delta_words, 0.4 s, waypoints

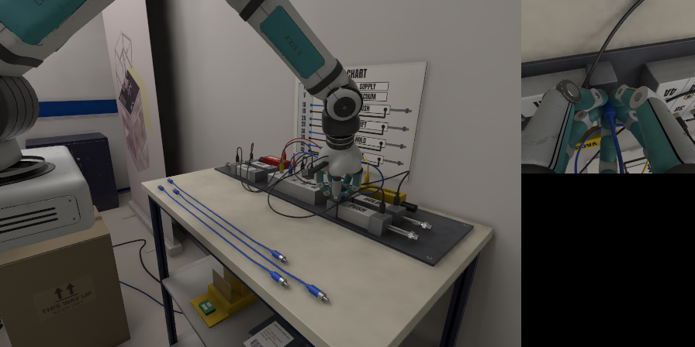R 193 258 646, 14 93 35, 31 -38 87, 7, tips 0 -15 144, 12 -3 146, 6 8 144, -5 8 145, -11 -3 146. Base. Camera 324, 0 30 95, 100 1 0

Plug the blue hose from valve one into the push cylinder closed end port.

R right 0 tipaway 0 open 25t500491503i511495501m509512503r491512502l487495501 B500500500
